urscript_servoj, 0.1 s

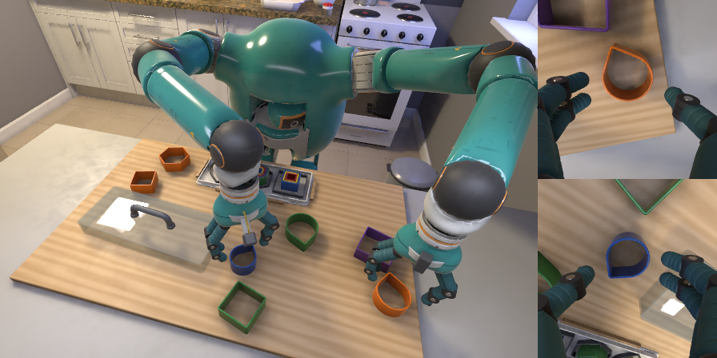R joints 131 27 -92 55 113 -88 113, 592 29 942, -1 0 -100, 51 -86 -1, 65, tips 0 -42 145, 12 41 147, -12 41 147. L joints 137 69 -117 75 -60 79 94, 598 318 942, -1 0 -100, 34 94 -1, 74, tips 0 46 145, 12 -45 147, -12 -45 147. Torso joints 387. Base. Camera 906 135 1424, -72 -14 -68, -23 97 4
servoj([2.2943, 0.4743, -1.6065, 0.9542, 1.9695, -1.5305, 1.9692]) # right
rq_move(123) # right
set_thumb([0.000, -0.042, 0.145]) # right
set_index([0.012, 0.041, 0.147]) # right
set_middle([-0.012, 0.041, 0.147]) # right
servoj([2.3974, 1.2106, -2.0434, 1.3016, -1.0441, 1.3770, 1.6373]) # left
rq_move(105) # left
set_thumb([0.000, 0.046, 0.145]) # left
set_index([0.012, -0.045, 0.147]) # left
set_middle([-0.012, -0.045, 0.147]) # left
set_torso([0.387])
set_base([0.000, 0.000, 0.0000])

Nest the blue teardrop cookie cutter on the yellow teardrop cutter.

servoj([2.2939, 0.4739, -1.6064, 0.9534, 1.9697, -1.5306, 1.9687]) # right
rq_move(122) # right
servoj([2.3987, 1.2131, -2.0445, 1.3083, -1.0481, 1.3734, 1.6383]) # left
rq_move(104) # left
set_base([0.000, 0.000, 0.0001])
